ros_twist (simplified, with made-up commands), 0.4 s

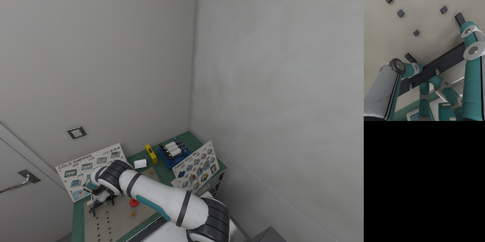R 606 386 65, 7 0 -100, 100 -3 7, 20, tips 0 -19 146, 89 -29 145, 10 14 146, -10 14 146, -89 -29 145. Base. Camera 16 145 1032, 67 -44 -60, -55 -83 0

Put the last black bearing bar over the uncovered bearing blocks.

twist: {linear: {x: -0.001, y: 0.001, z: -0.001}, angular: {x: 0.00, y: 0.00, z: 0.00}}
gripper: {position: 0.005}
thumb: {thumb_x: 0.000, thumb_y: 0.000, thumb_z: 0.000}
index: {index_x: 0.000, index_y: 0.000, index_z: 0.000}
middle: {middle_x: 0.000, middle_y: 0.000, middle_z: 0.000}
ring: {ring_x: 0.000, ring_y: 0.000, ring_z: 0.000}
little: {little_x: 0.000, little_y: 0.000, little_z: 0.000}
cmd_vel: {linear: {x: 0.000, y: -0.065}, angular: {z: 0.001}}
